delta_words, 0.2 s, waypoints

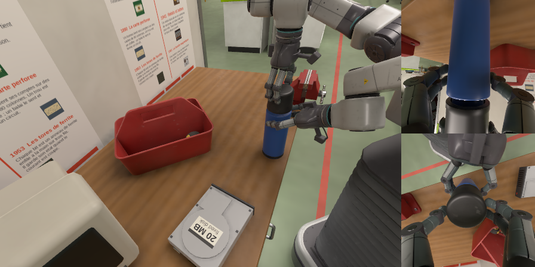R 196 334 545, 0 100 0, -66 0 -75, 65, tips 0 -45 145, 12 38 146, -12 36 146. L 204 426 542, -50 50 71, -82 0 -58, 66, tips 0 43 145, 12 -40 147, -12 -39 147. Camera 1450, -8 65 76, 99 12 0

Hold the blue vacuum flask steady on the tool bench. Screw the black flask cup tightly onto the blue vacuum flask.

R down 4 away 2 cw 33 close 14t500527496i500480497m500481497 L right 0 ccw 2 close 15t500474495i500522497m500521497
